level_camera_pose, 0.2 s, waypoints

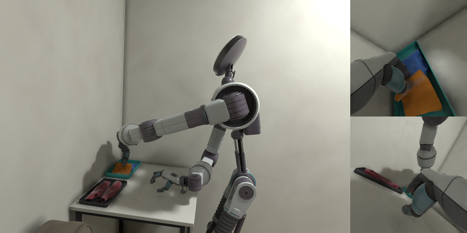R -78 641 1394, -65 70 31, -62 -72 31, 44, tips 21 26 154, 30 90 155, 6 90 155. L -353 645 1744, -11 98 -19, 3 -18 -98, 0, tips 22 -49 153, 30 -68 155, 6 -65 153. Base. Camera 704, 1 14 99, 100 -6 0
R481660599435570531438428531044t500500500i500500500m500500500 L412661686489598481503482402000t500500500i500500500m500500500 B500500500

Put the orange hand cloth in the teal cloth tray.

R481660598435570531438428531044 L411656681489598485500485401000t502479492i499517493m501503499
